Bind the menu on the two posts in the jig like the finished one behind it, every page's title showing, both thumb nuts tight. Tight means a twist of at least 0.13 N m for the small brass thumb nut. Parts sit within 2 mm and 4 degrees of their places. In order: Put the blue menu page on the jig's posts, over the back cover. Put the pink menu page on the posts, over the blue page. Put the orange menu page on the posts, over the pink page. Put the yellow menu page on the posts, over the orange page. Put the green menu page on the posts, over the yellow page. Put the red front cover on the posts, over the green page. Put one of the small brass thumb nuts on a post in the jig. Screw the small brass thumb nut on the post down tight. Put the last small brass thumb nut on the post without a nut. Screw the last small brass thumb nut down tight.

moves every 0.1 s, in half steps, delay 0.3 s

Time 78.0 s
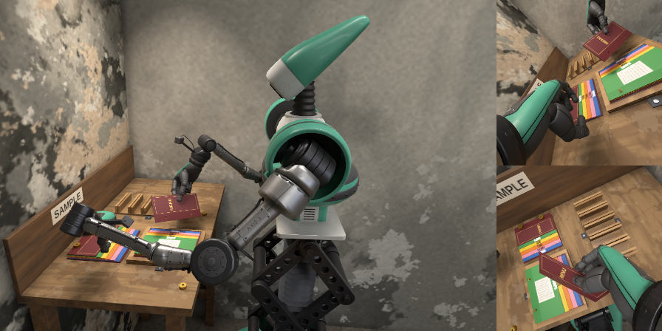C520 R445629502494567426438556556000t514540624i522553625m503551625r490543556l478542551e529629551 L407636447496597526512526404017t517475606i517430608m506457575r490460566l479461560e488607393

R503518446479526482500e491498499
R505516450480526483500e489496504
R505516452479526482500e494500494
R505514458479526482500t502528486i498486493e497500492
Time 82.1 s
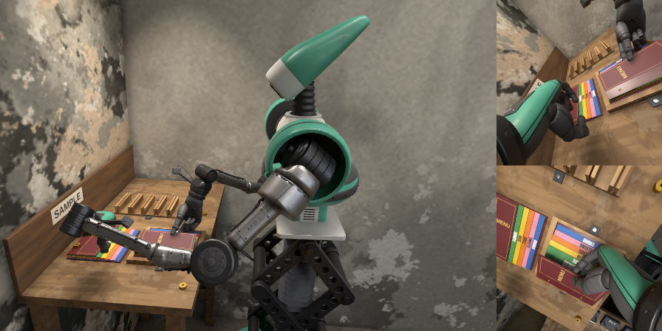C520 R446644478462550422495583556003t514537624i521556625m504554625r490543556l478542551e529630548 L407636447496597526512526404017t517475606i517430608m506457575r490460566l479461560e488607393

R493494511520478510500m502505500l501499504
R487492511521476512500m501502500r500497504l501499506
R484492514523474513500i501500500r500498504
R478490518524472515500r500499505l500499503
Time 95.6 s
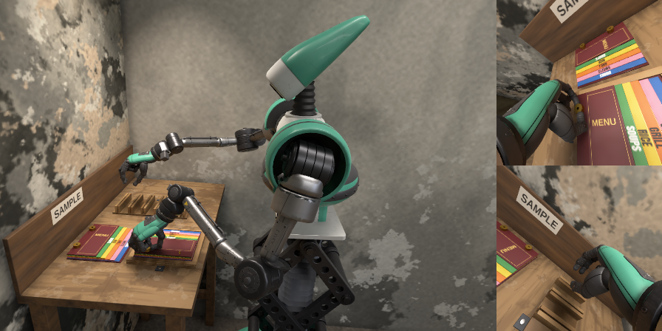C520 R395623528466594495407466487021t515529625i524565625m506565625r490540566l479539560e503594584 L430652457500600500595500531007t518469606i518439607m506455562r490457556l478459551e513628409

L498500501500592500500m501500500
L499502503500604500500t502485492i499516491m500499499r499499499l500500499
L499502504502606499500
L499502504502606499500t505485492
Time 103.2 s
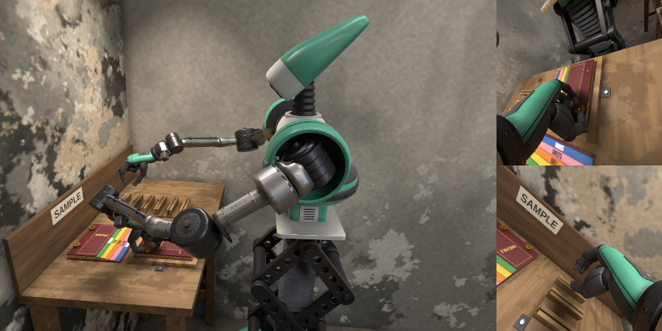C520 R395623528466594495407466487021t515529625i524565625m506565625r490540566l479539560e503594584 L430652459500600500421500439009t518470606i518437608m506455563r490458556l478459551e479601403

L499500496501388502500t500500499m500501504r500500503l500500502
L499500498503388501500m500502507r500501504l500501503
L499498498503388501500m500502507r500503504l501502506
L501498497500388500500t499500500m500500506r500501505
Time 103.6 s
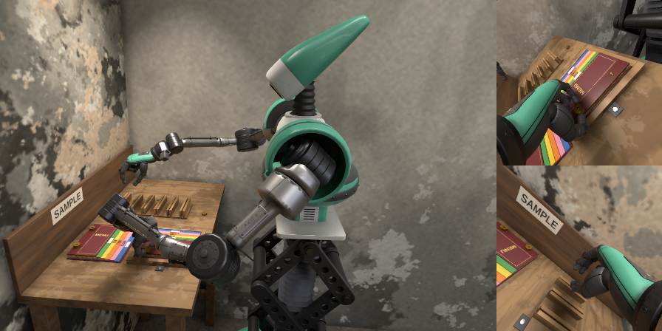C520 R395623528466594495407466487021t515529625i524565625m506565625r490540566l479539560e503594584 L430652458500600499488499401013t518472606i518434608m506455563r490458556l478459551e493608388

L501498497500388500500m500500504r500500504l500500503
L499498498501388502500m500500503r500499503l500500502
L500498500499388503500m500500502r500500502l500500502
L500498500498386501500r500500502
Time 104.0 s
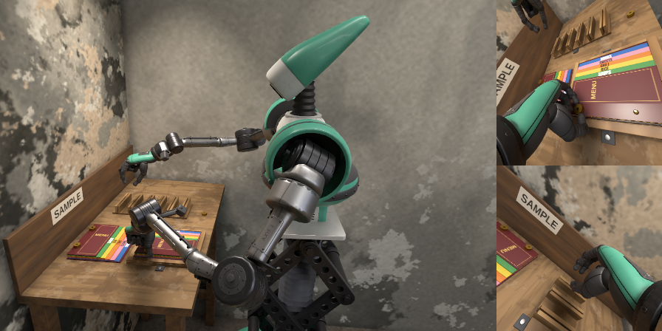C520 R395623528466594495407466487021t515529625i524565625m506565625r490540566l479539560e503594584 L430652458501600500565499424012t518472606i518434608m506457572r490460562l479461557e505614383

L502498499498386501500
L502498499498386501500i499500500
L503496501496388501500
L503496503496396499500
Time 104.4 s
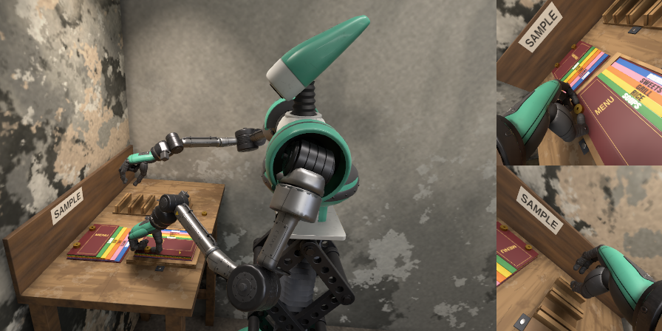C520 R395623528466594495407466487021t515529625i524565625m506565625r490540566l479539560e503594584 L430652458501600501600499497012t517472606i518434608m506457574r490459565l478461559e510624398

L503498503497434499500
hold
L499498498498496501500
L499498498
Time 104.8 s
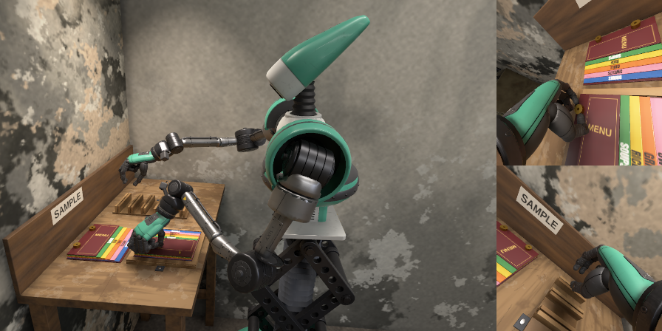C520 R395623528466594495407466487021t515529625i524565625m506565625r490540566l479539560e503594584 L430652458500600501574499567012t517472606i517434608m506457574r490459566l478461559e508627418

Lt500497500i500503500
Lt500495500i500505500
L501502502500502500500i500505500
L500502500500510500500t500499500
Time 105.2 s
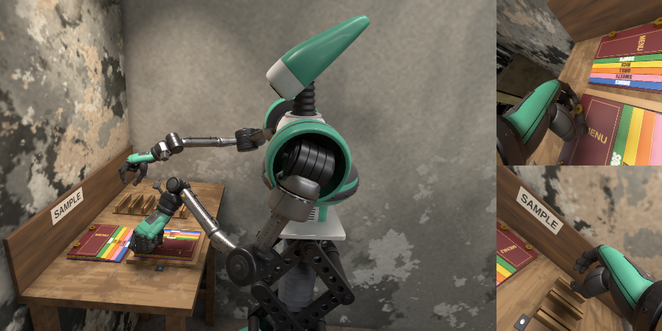C520 R395623528466594495407466487021t515529625i524565625m506565625r490540566l479539560e503594584 L430652457500600500571500571012t517472606i517434608m506457574r490459566l478461559e508627419

L500500500500522500500t501497498i501505497m500500499r500500499l501500499
L499502498500556500500t501491496i502511494m500500497r500500497l501500497
L497502499500592500500t502486493i503514491m500500497e515490405
L499502498500608500500i503514492m500500497r500500497l501500497
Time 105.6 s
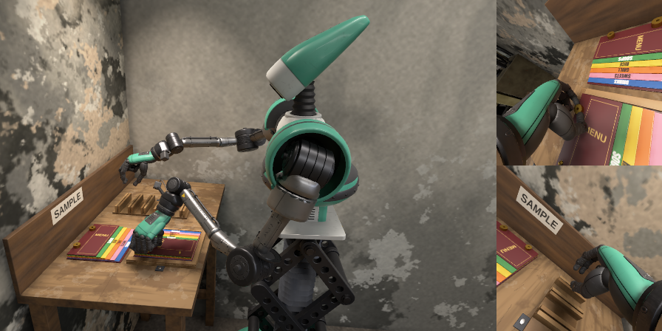C520 R395623528466594495407466487021t515529625i524565625m506565625r490540566l479539560e503594584 L430652458500600500574500567007t517469606i518438609m506457574r490459566l478461559e508627417

L497502499500610500500t501485493i503515492m500500497r500500497
L497502499500612500500m500500497l500500498
L497504499500612500500m500500497r499500497l500500498
L497504499500610500500m500500497l500500498
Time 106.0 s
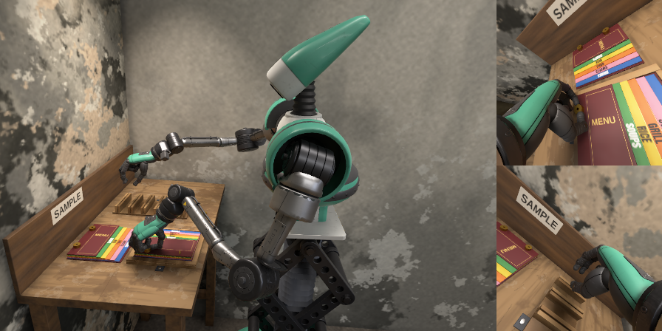C520 R396623528466594495407466487021t515529625i524565625m506565625r490540566l479539560e503593584 L430652458500600500600500506006t519469606i518438608m506457570r491459562l479461556e510623396

L498504501502610499500m500500497r500499497l500499498
L498504501502612499500
L498504501500612500500m500499498r500499498l500499499
L499504503500612500500
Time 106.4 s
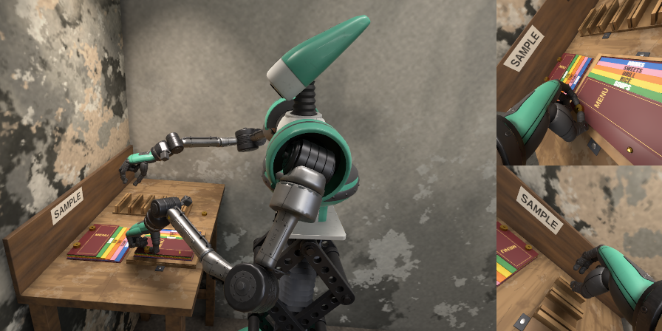C520 R396623528466594495407466487021t515529625i524565625m506565625r490540566l479539560e503594584 L430652458500600499572499431006t519468606i518438608m506456566r490460559l479460553e504613382

L499504503499612498500
L499502503499612498500m500499499r500499499l500499499
L501502502499612498500
L501502502500614500500
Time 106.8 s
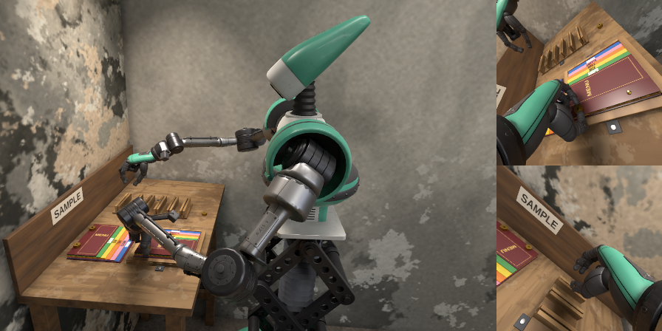C520 R396623528466594495407466487021t515529625i524565625m506565625r490540566l479539560e503594584 L430652458499600500498500400006t519468606i518438608m506456564r490459557l478459552e491606388

L503502501499606498500
L503500501499566498500
L501500502497524499500
hold
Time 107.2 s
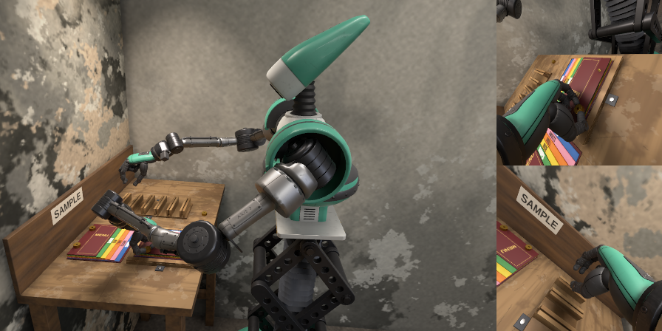C520 R395623528466594495407466487021t515529625i524565625m506565625r490540566l479539560e503594584 L430652458499600501425500434007t519468606i518438608m506455563r490458556l478458551e477599404

hold
Lt499489495i502512494
L500500500500498500500t500496498i501504498
L500500500500492500500t500501500i500499500
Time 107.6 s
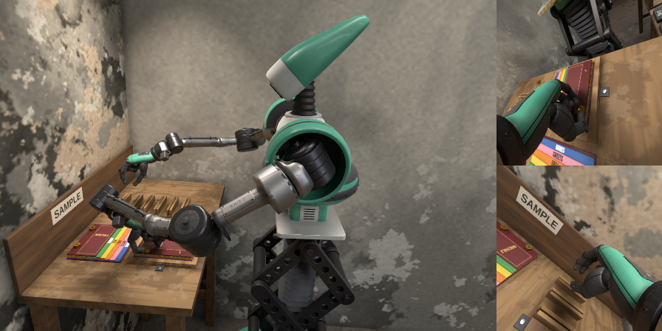C520 R395623528466594495407466487021t515529625i524565625m506565625r490540566l479539560e503594584 L430652459500600500414500450007t519468606i518438608m506455563r490458556l478458551e475598407

L501500502500478500500t500502500
L500500500500442500500t500503501i500498500
L499502498500408500500t500503501i500497500
L499500498500392500500t500502500
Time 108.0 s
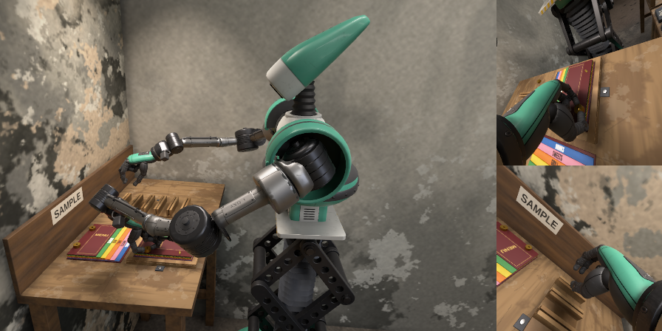C520 R395623528466594495407466487021t515529625i524565625m506565625r490540566l479539560e503594584 L430652459500600500416500446008t519469606i518438608m506455563r490458556l478458551e476598406

L499498496501388502500t499500499m500501503r500501502l500501502
L499500496501388502500m500501506r500501504l501502503
L501500496503388501500m500500506l501502505
L501500497503388501500t499500500m500500506r500501506l500501503
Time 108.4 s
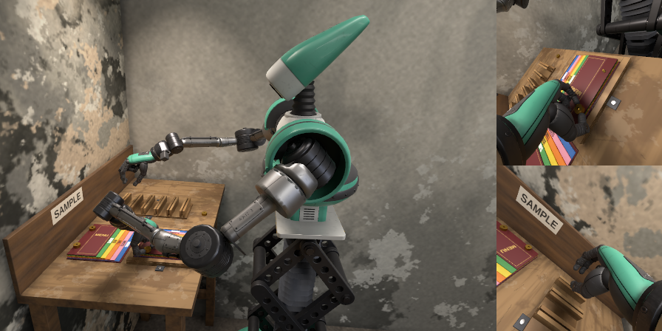C520 R395623528466594495407466487021t515529625i524565625m506565625r490540566l479539560e503594584 L429652459500600499468499405013t519472607i518435608m506455563r490458556l478458551e489606391

L501498497500390500500m500501505
L500498500500390500500m500501504r500500504l500500502
L500498500501388502500r500500502
L502498499499388503500r500500502
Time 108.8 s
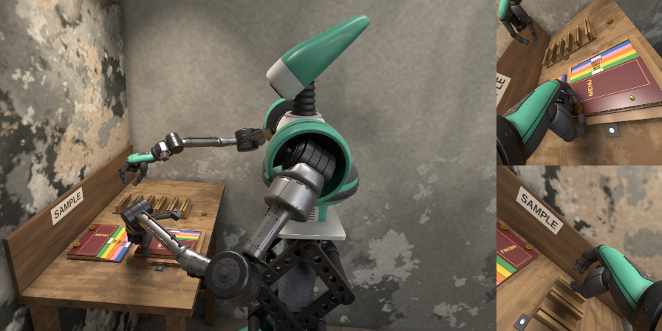C520 R395623528466594495407466487021t515529625i524565625m506565625r490540566l479539560e503594584 L430652458501600499548499413012t518472606i518434608m506456571r490460562l478460556e502611381

L502498499498386501500l500500502
L502498499498386501500
L503498501498388501500
L503498503497388499500l501500501
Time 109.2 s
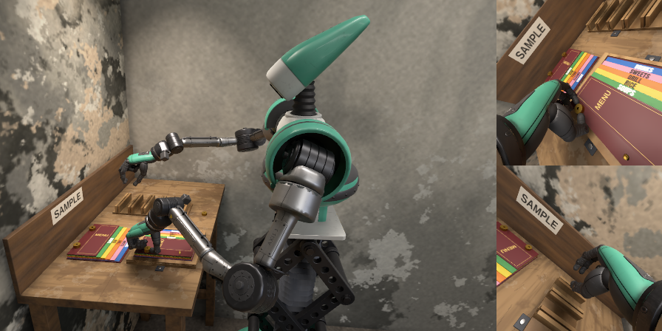C520 R395623528466594495407466487021t515529625i524565625m506565625r490540566l479539560e503594584 L430652457501600500597500476011t518472606i518434608m506456574r490460566l478461558e509620391

L503498503497396499500e475510609
L503498503496434499500
L503498501496476499500
L502500499
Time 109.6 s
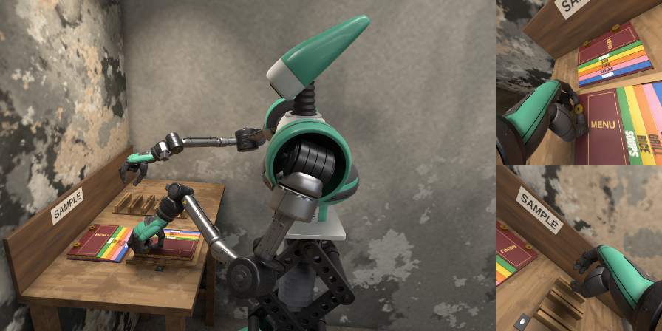C520 R395623528466594495407466487021t515529625i524565625m506565625r490540566l479539560e503594584 L430652458500600502583499556011t518472606i518434608m506456574r490460566l479461559e507626414

hold
L500500500500500500500t500497500i500503499
Lt500495500i500505499
L501502502500502500500i500505500
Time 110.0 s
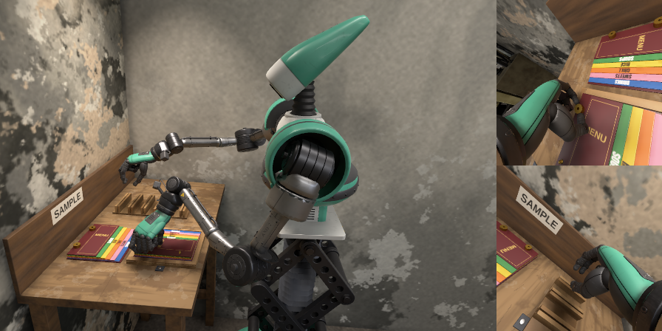C520 R395623528466594495407466487021t515529625i524565625m506565625r490540566l479539560e503594584 L431652458500600500571500571011t518472606i518434608m506456574r490460566l479461560e506626417

L500502500500510500500t500499500i499500500
L502500499500522500500t500497498i501505497m500500499r500500499l500500499
L499502498500556500500t501491495i502511494m500500497r500500497l500500497
L497502497500592500500t501487493i503514492
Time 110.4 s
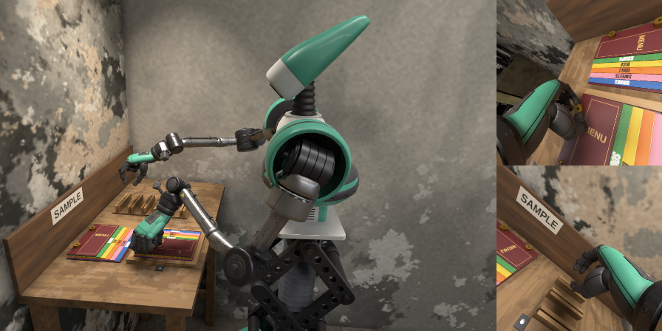C520 R395623528466594495407466487021t515529625i524565625m506565625r490540566l479539560e503594584 L430652458500600500572500570007t517469606i518437608m506456574r490460566l479461560e506626416

L497502497500608500500m500500497r500500497l501500497e514476388
L497502499500612500500t501485494i503515493m500500497r500500497
L497502499500612500500m500500497l500500498
L498504501502612499500t501485493m500500497r499500497l500500498
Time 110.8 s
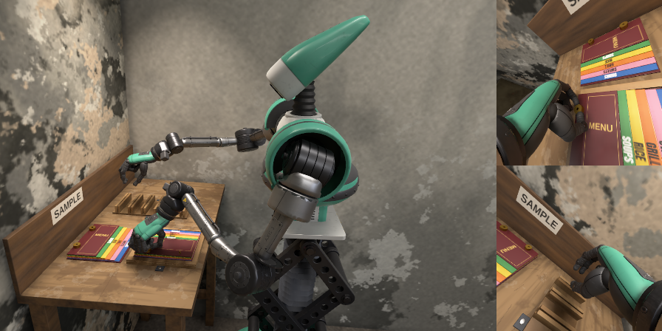C520 R396623528466594495407466487021t515529625i524565625m506565625r490540566l479539560e503594584 L430652458500600500596500527006t518469606i518438607m507456571r491460563l479461557e509624400

L498504501502612499500m500500497l500500498
L498504501502612499500t503485493m500500497r500499497l500499498
L498504501502610499500
L498504501500610500500i500514492m500499497r500499498l500499498
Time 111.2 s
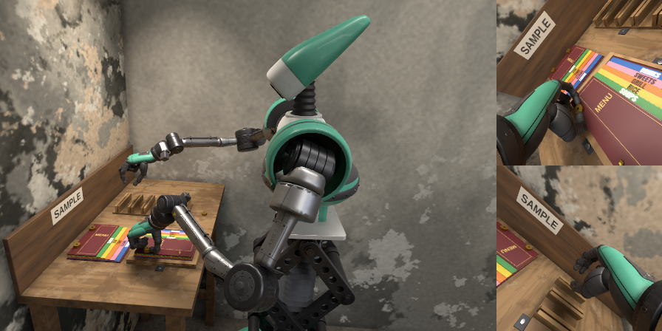C520 R395623528466594495407466487021t515529625i524565625m506565625r490540566l479539560e503594584 L430651458500600499585499447006t516468606i521439608m507456567r490460560l479460554e505613382

L499504503500612500500
L501504502502612499500
L501504504502612499500t503485492r500499499l500499499
L501504504500614500500
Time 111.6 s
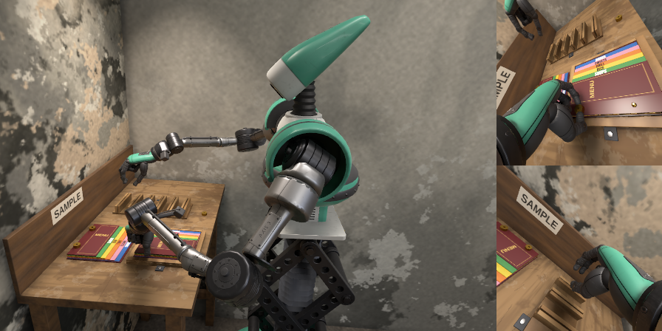C520 R396623528466594495407466487021t515529625i524565625m506565625r490540566l479539560e503594584 L430651458500600499519499402006t517468606i521438608m507456564r490459557l478459552e494606384

L503504503497614499500
L504502501497606499500t503485493r499498499
L503502501499566498500
L502502499499524498500
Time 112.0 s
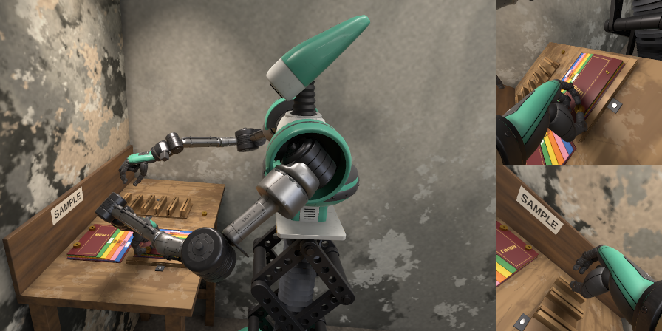C520 R395623528466594495407466487021t515529625i524565625m506565625r490540566l479539560e503594584 L430651458499600501440500420006t517468606i521438608m507455563r490458556l478458551e479600400

hold
hold
L502502499t502488494i499512493
L502500499498498501500t501496498i499504498
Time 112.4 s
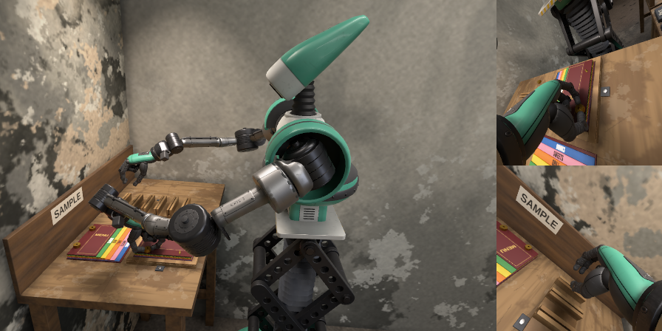C520 R395623528466594495407466487021t515529625i524565625m506565625r490540566l479539560e503594584 L430651459500600501414501450006t518468606i521438608m507455563r490457555l478458551e475597407

L502500499498492501500t500501500i501500500
L500500500500478500500t500502500i501499500
L500502500500448500500t500503501i501498500
L500502500500418500500t500503500i501497500
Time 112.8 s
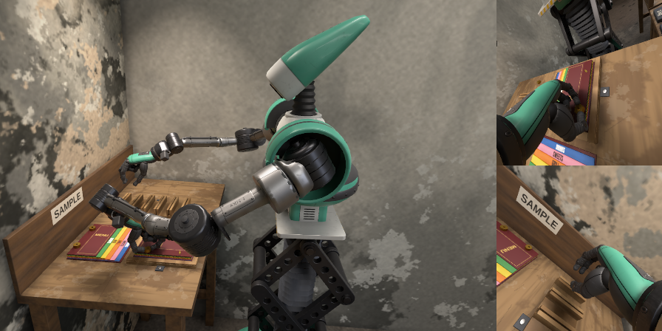C520 R395623528466594495407466487021t515529625i524565625m506565625r490540566l479539560e503594584 L430651459500600500414500449007t519468606i520438608m507455563r490457555l478458551e475597406

L499500498500404500500
L499498498502400499500
L499498498503400501500t499500500i498499500m500501505r500501502l500501501
L499500498501400502500m500501506r500502506l501502505e562514438
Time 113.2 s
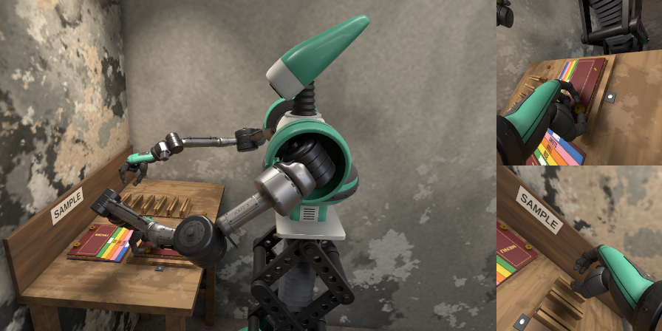C520 R395623528466594495407466487021t515529625i524565625m506565625r490540566l479539560e503594584 L430652459500600499445499416012t518472607i522435608m507455563r490457555l478458551e484603395

L499500498500400500500i497500500m500500506r500502504l500502504
L499500498502402499500m500500506r500501506l501501506
L501498497501404502500i498500500m500500505r500501505
L501498497501404502500r500501505l501500504
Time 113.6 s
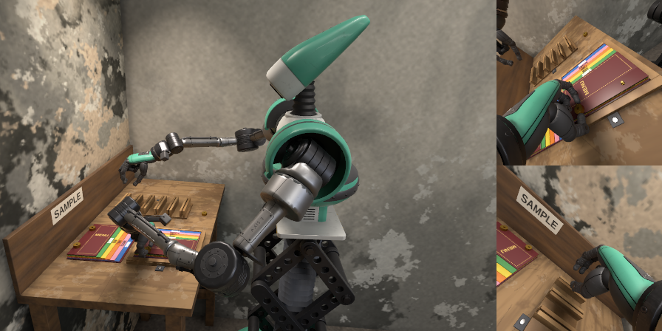C520 R395623528466594495407466487021t515529625i524565625m506565625r490540566l479539560e503593584 L430652458500600499517499401012t518472606i520434608m507456568r490458559l478460554e496607382

L502500499500402500500r500500502e535544524
L501500502500400500500r500500501
L500498500498400501500m500500501
L500498500498400501500
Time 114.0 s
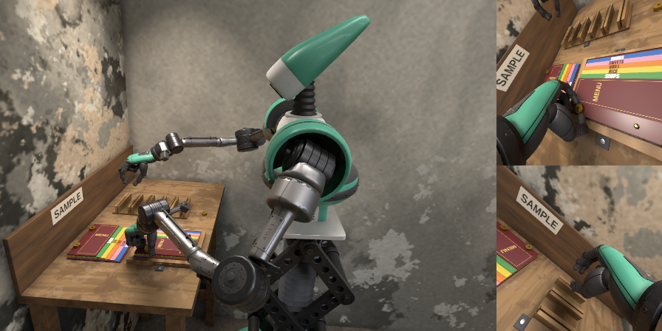C520 R395623528466594495407466487021t515529625i524565625m506565625r490540566l479539560e503594584 L430652457500600500577500437012t518472606i518434608m507456573r490460565l479461559e505613381

L503500501498400501500
L503500501497400499500
L503498503497400499500e479518604
L503498503497406499500
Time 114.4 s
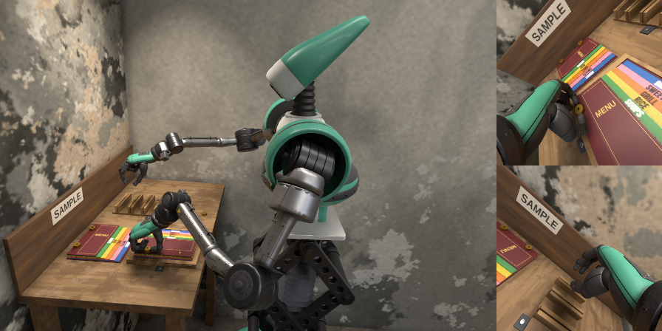C520 R395623528466594495407466487021t515529625i524565625m506565625r490540566l479539560e503594584 L430652457500600501600500506012t518472606i518434608m507456574r490460566l479461560e508623397

L505498503497440499500
hold
hold
hold
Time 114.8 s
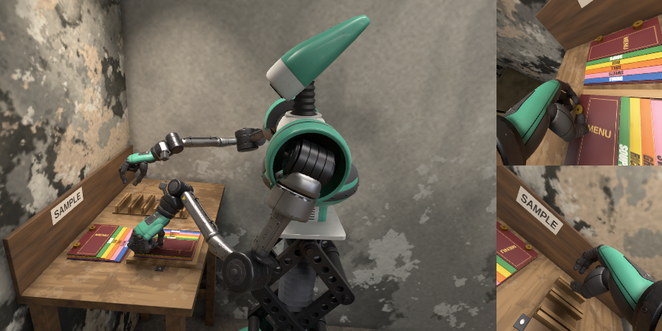C520 R395623528466594495407466487021t515529625i524565625m506565625r490540566l479539560e503594584 L430652458499600501573500568012t518472606i518434608m507456574r490460566l479461560e505626415

L501502502t500497500i500503500
L501502502499502498500t500495500i501505500
L500502500499510498500i501505500
L500500500500522500500t500497500i500500499
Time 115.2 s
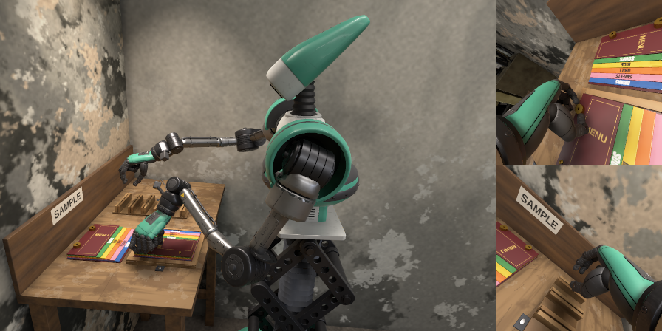C520 R395623528466594495407466487021t515529625i524565625m506565625r490540566l479539560e503594584 L431652457499600500571500571012t518472607i518434608m507456574r490460566l479461560e505625416

L499500498500552500500t500500499i500503498
L499502498500582500500t500494496i501509495m500500497r500500498l500500498e514488413
L497502497500596500500t501488494i503515493r500500497
L499500498500600500500t501486493i503514492m500500497r500500497l501500497
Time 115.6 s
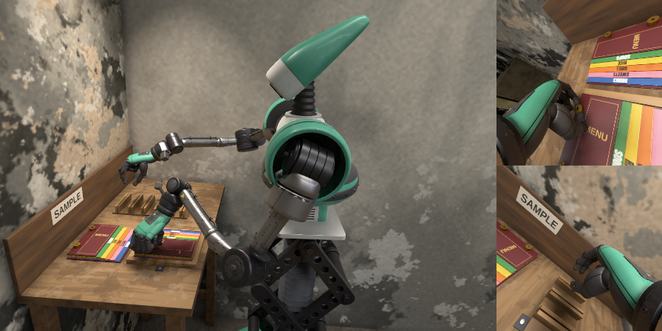C520 R395623528466594495407466487021t515529625i524565625m506565625r490540566l479539560e503594584 L431652458500600500579500561007t518468607i518436608m507456574r490460566l479461560e506625410

L499502498503600501500t501485493i503515493m500500497r500500497
L497502499502600499500i502515492m500500497r500500497l501499498
L498502501500600500500m500500497r500500497l500500498
L498502501500598500500t503485492m500500497r500500497l500500498
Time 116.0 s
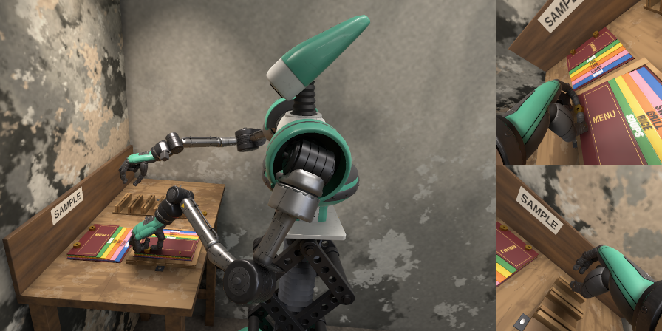C520 R395623528466594495407466487021t515529625i524565625m506565625r490540566l479539560e503593584 L430652458500600499600500495006t518469606i519439608m507456571r490460563l479460557e508619390

L498502501502598499500
L498502501502598499500t504485492m500500497r500499497l500499498
L498502501502598499500
L499502503500598500500
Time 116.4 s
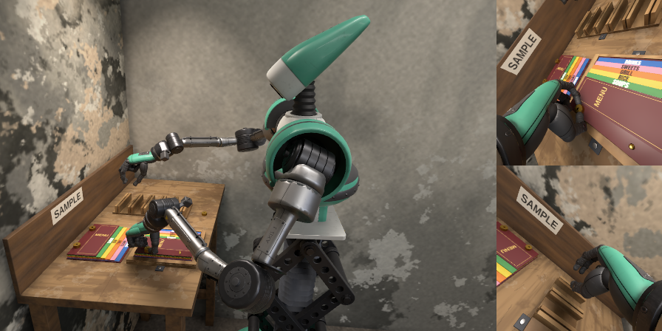C520 R395623528466594495407466487021t515529625i524565625m506565625r490540566l479539560e503594584 L430652458500600499570499429005t516468606i522439608m507456567r490460559l479460554e502609380

L499502503500600500500m500499498r500499499l500499498
L501502502500600500500
L501502502500600500500
L501502502499600498500t504485492r499499499
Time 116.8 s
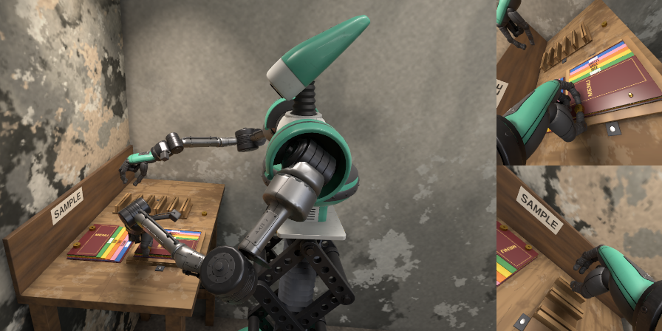C520 R395623528466594495407466487021t515529625i524565625m506565625r490540566l479539560e503594584 L430652458500600500505500400006t517468606i522439608m507456564r490459557l478459552e491604385

L501502502497600499500
L503500501497594499500
L502500499499560498500
L502500499500522500500
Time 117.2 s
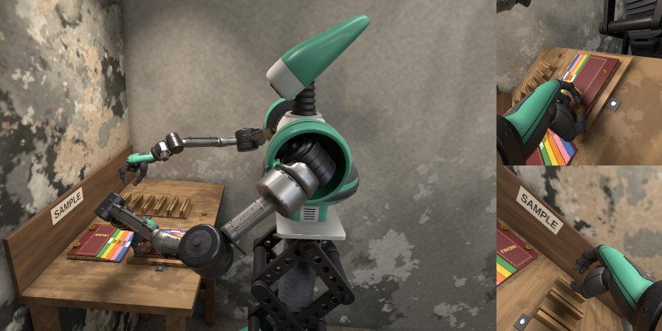C520 R395623528466594495407466487021t515529625i524565625m506565625r490540566l479539560e503594584 L430652459500600501437500423006t518468607i522439608m507455563r490458556l478458551e478599400

hold
hold
Lt502488494i498512493
L502500499498498501500t501496498i499504498
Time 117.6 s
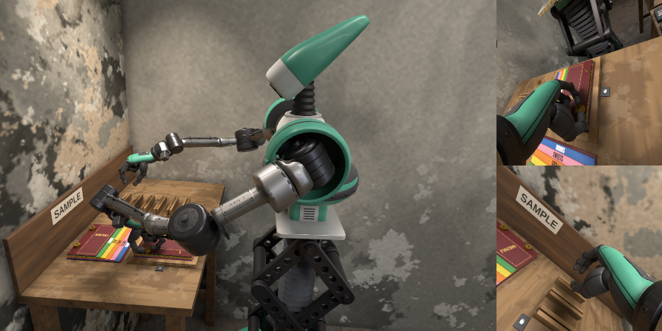C520 R395623528466594495407466487021t515529625i524565625m506565625r490540566l479539560e503594584 L430652459500600501413500450006t519468607i522439608m507455563r489458556l478458551e475597406

L500500500500490500500t500501500i501500500
L500500500500478500500t500502500i502499500
L500500500500448500500t500503500i501498500
L500500500500418500500t500503501i501497500
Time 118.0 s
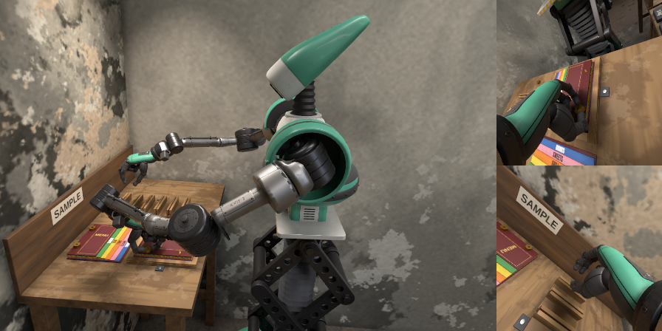C520 R395623528466594495407466487021t515529625i524565625m506565625r490540566l479539560e503594584 L430652459500600500414500449007t520469607i520439608m507455563r489458556l478458551e475597405

L499500498500404500500t499503500i501497500
L499498496502400499500e559524424
L499498498503400501500t499500500i498499500m500501504r500500503l500501503
L499500498501400502500t499499500m500502507r500501504
